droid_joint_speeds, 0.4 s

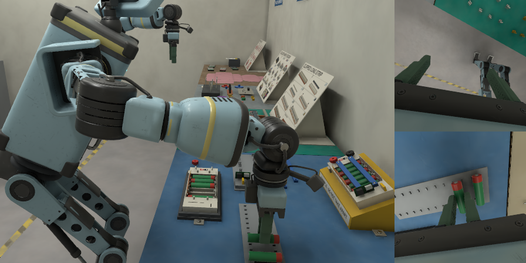R joints 125 80 -107 81 93 -80 13, 455 -605 840, -1 0 -100, -23 -97 0, 17. L joints 34 106 16 115 114 -101 29, 365 446 1071, 0 0 -100, 0 -100 0, 110. Torso joints 375. Base. Camera 220 -1155 1257, 16 93 -32, 99 -16 2

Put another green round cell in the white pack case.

[0.12, 0.24, 0.17, 0.98, -0.37, -0.30, 0.78, 0.90, -0.02, 0.01, 0.01, 0.00, 0.01, 0.01, 0.00, 0.00, 0.000, 0.000, 0.000, 0.000]
